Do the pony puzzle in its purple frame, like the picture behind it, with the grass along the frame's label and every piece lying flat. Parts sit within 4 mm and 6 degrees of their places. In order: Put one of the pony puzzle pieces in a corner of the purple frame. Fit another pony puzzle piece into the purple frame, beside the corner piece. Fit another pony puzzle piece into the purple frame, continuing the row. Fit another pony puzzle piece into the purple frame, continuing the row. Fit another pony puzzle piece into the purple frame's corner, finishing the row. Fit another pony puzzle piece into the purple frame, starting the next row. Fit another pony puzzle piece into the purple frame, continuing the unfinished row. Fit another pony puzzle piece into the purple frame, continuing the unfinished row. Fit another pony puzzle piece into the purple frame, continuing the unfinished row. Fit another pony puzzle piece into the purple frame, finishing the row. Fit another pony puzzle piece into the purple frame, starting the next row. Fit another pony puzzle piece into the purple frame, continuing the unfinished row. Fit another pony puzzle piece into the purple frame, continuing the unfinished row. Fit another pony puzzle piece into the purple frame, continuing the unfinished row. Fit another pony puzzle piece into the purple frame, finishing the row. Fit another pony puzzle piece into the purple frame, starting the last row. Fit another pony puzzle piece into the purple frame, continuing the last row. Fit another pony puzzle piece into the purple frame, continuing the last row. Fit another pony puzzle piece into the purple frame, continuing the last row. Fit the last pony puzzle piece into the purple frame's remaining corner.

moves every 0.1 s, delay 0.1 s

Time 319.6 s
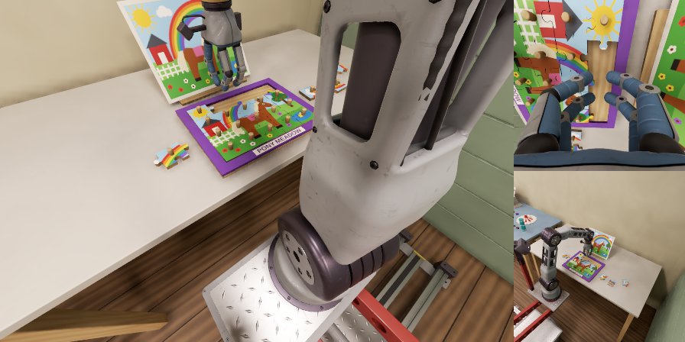C552 R484562377500600499437501577015t518485645i518516645m482513645r482487645e520467295

R548501534500493499500
R549500533500493499500
R548501533501492499500
R548500533501492500500
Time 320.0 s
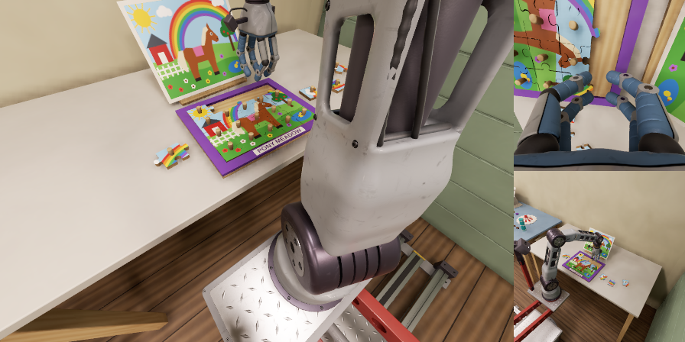C552 R505562390500600499429501571020t518482647i518518647m482518646r482483647e522468302

R548501534501492500500
R548500534500492499500
R547500533500492499500
R547500533501492499500
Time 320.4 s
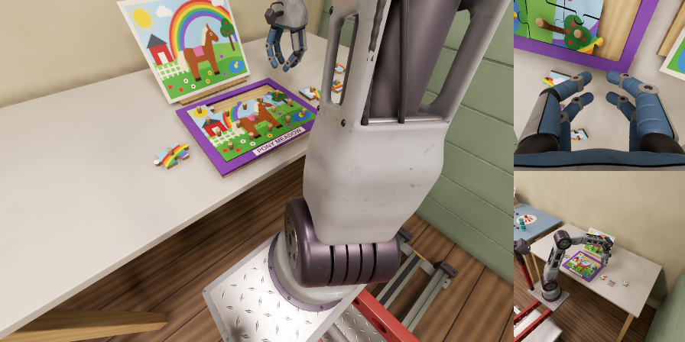C552 R524562404500600499421501562020t518482647i518518647m482518646r482482647e527471313

R548500533501492500500
R548500533500492500500
R548501533500493499500
R547500533501493499500
